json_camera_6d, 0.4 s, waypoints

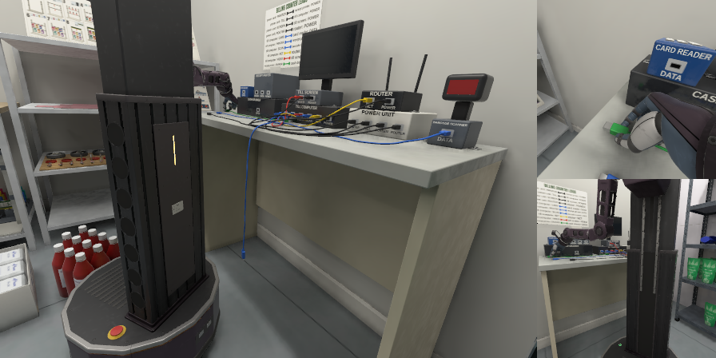R -220 -372 1313, -39 66 64, 76 -17 63, 3, tips 13 28 104, 13 50 105, 6 37 58, -8 34 52, -17 33 47. Base. Camera 939, 6 -95 -31
{"arm": {"position": [-0.220, -0.372, 1.313], "rotation": [-0.525, -0.734, 0.432, 0.756, -0.168, 0.633], "gripper": 0.003, "thumb": [0.013, 0.028, 0.104], "index": [0.013, 0.050, 0.105], "middle": [0.006, 0.037, 0.058], "ring": [-0.008, 0.034, 0.052], "little": [-0.017, 0.033, 0.047]}, "base": [0.000, 0.000, 0.000]}

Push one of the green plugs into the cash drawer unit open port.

{"arm": {"position": [-0.286, -0.417, 1.303], "rotation": [-0.524, -0.734, 0.432, 0.756, -0.168, 0.633], "gripper": 0.000, "thumb": [0.014, 0.043, 0.098], "index": [0.016, 0.035, 0.100], "middle": [0.006, 0.037, 0.055], "ring": [-0.008, 0.034, 0.050], "little": [-0.017, 0.033, 0.045]}, "base": [0.000, 0.000, 0.000]}
